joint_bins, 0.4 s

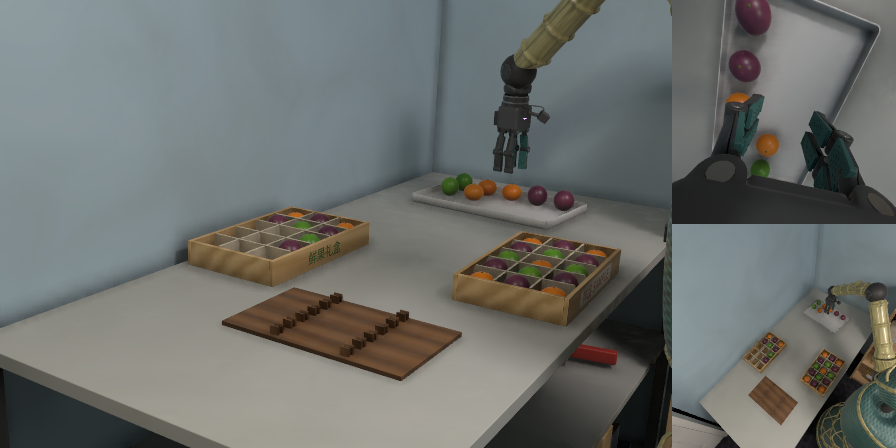R joints 145 30 -25 88 -10 -47 -22, 671 -699 898, 0 0 -100, 16 99 0, 61. Torso joints 542. Base. Camera 50 1333 1321, 46 -84 -28, -87 -49 3

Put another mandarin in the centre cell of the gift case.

125 130 129 121 128 124 127 140 128 128 128 128
